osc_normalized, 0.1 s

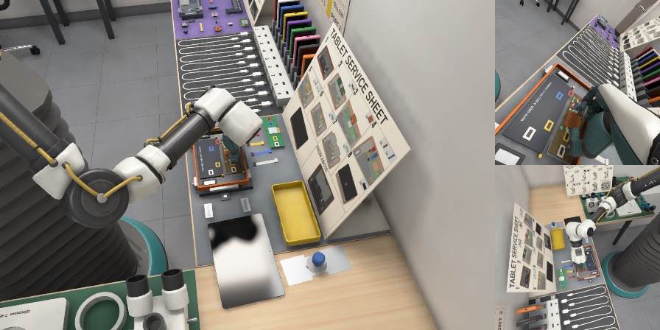R 415 -371 791, 0 0 -100, 63 78 0, 21, tips 16 22 106, 17 71 108, 6 44 74, -10 41 66, -21 40 59. Base. Camera -60 -851 1541, 48 43 -77, 65 -76 -2

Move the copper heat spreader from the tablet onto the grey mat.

[0.000, 0.001, -0.025, 0.000, 0.000, 0.000, 0.57, 0.000, 0.000, 0.000, 0.000, 0.000, 0.000, 0.000, 0.000, 0.000, 0.000, 0.000, 0.000, 0.000, 0.000, 0.000, 0.000, 0.000, 0.000]
